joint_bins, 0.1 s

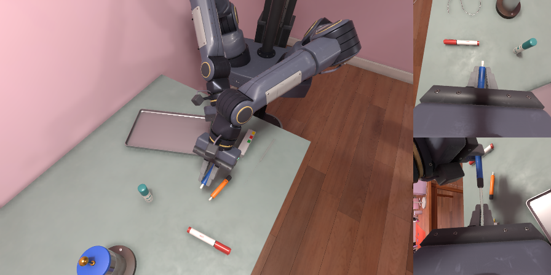R joints -17 40 0 101 127 -3 81, 588 -1 130, 58 40 -71, -13 -81 -57, 6. L joints -10 67 27 49 124 -52 33, 725 -16 131, 49 -13 -86, -17 -98 6, 14. Torso joints 481. Camera 954 82 682, -53 -22 -82, -37 93 -1

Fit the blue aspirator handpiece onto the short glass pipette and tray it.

128 128 128 128 128 128 128 59 128 128 128 128 128 128 128 0 128
